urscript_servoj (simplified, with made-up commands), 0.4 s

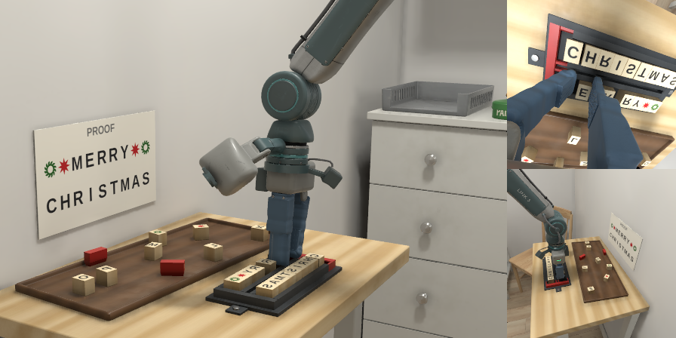R joints -11 30 114 10 35 5, 513 118 31, 0 11 -99, 5 99 11, 24. Torso joints 119. Camera 57 1133 394, 44 -88 -20, -89 -45 1
servoj([-0.1891, 0.5157, 1.9950, 0.1800, 0.6116, 0.0897])
rq_move(187)
set_torso([0.119])

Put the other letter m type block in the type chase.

servoj([-0.1926, 0.4910, 1.9228, 0.1589, 0.7056, 0.1120])
